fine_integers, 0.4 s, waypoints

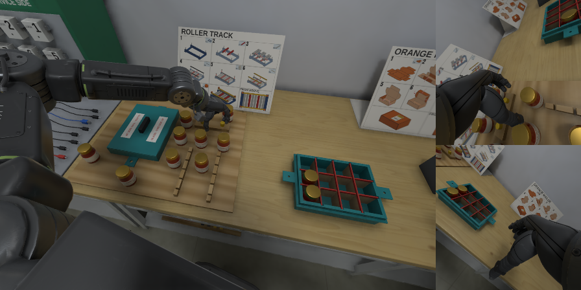R 356 -423 243, 0 0 -100, 97 25 0, 81, tips 13 -10 103, 18 89 104, 3 90 105, -11 90 102, -24 88 86. L 528 205 126, 0 0 -100, -83 55 0, 59, tips 13 -3 105, 20 -75 105, 5 -75 105, -8 -34 55, -18 -33 50. Base. Head 23 52. Camera 122 29 584, 56 24 -79, 39 -92 0
35602,-42257,24299,19172,24877,14,8060,1254,-1036,10329,1775,8900,10427,332,8963,10528,-1054,8991,10218,-2367,8785,8576,52752,20519,12604,14844,-27670,-53,5902,1272,-326,10456,1996,-7492,10526,480,-7483,10528,-830,-3414,5534,-1809,-3293,5015,0,0,0,3990,9091

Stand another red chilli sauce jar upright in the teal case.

35604,-42228,24308,19166,24872,1,8060,1252,-1034,10330,1776,8898,10428,330,8961,10529,-1056,8989,10218,-2368,8783,8577,47165,37114,12570,14956,-27613,-80,5927,1279,-335,10458,1986,-7432,10521,474,-7431,10525,-831,-3412,5471,-1791,-3295,5030,0,-1,1,3992,9090
